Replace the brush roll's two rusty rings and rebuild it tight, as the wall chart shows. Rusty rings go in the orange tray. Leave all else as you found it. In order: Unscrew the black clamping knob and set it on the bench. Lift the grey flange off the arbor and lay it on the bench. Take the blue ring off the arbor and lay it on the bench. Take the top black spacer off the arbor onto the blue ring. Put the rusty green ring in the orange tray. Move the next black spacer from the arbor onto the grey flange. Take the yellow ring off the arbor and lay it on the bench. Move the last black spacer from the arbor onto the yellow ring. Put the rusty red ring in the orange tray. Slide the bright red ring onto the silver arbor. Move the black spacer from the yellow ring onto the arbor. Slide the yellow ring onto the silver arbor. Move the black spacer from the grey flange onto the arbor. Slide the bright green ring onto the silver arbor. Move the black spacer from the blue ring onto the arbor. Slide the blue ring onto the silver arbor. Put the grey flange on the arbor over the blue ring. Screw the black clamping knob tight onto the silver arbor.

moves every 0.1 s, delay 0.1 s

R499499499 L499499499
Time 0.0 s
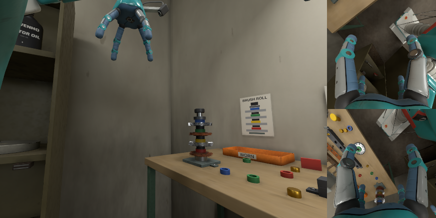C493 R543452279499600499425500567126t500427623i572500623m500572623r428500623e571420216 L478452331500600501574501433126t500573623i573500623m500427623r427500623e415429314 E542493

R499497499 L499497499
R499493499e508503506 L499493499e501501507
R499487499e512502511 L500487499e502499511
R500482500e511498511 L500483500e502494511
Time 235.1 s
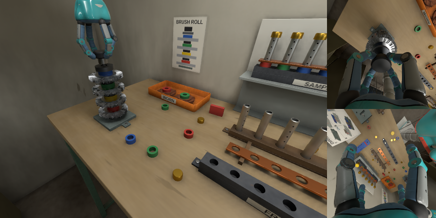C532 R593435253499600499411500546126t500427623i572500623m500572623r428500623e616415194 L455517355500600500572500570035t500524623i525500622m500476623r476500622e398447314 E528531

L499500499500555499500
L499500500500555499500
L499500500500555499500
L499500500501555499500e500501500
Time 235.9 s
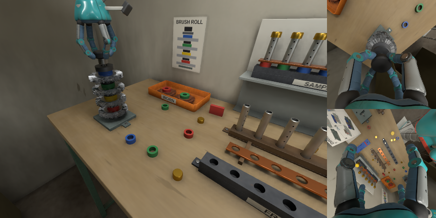C532 R593435253499600499411500546126t500427623i572500623m500572623r428500623e616414194 L455517355500600500567500425035t500524623i524500622m500476622r476500622e398449314 E528531

L499500500500555499500e501501501
L500500500500555499500
L500500499500554499500
L500500499500553499500
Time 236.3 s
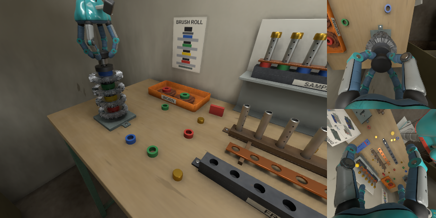C532 R593435253499600499411500546126t500427623i572500623m500572623r428500623e616414194 L455517355500600500493500400035t500524623i525500622m500476622r476500622e397450314 E528531

L500500499500546499500
L500500499500536499500e500500500
L500500499500521499500
hold
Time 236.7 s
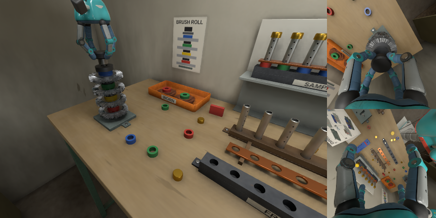C532 R593435253499600499411500546126t500427623i572500623m500572623r428500623e616415194 L455517355500600500437500422035t500524623i525500622m500476622r476500622e397451314 E528531

hold
hold
L500499500500500500500
hold
hold
hold
L500499500500500500500
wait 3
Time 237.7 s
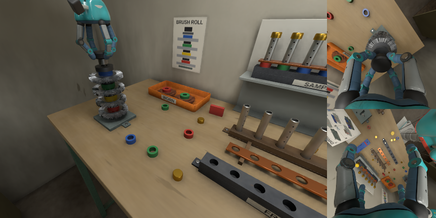C532 R593435253499600499411500546126t500427623i572500623m500572623r428500623e616415194 L455517355500600501435500424035t500524623i525500622m500476623r476500622e397451315 E528531

L500500499t500487495i483500493m499517493r517500493
L500500499499499500500t500496499i495500499m500505499r505500499
Lt500501500i501500500m500499500r499500500
L500501499499495500500t500502500i502500500m500498500r498500500
L500501499500475500500t500503500i503500500m500497500r497500500
L500500499500453500500t500504500i504500500m500496500r496500500
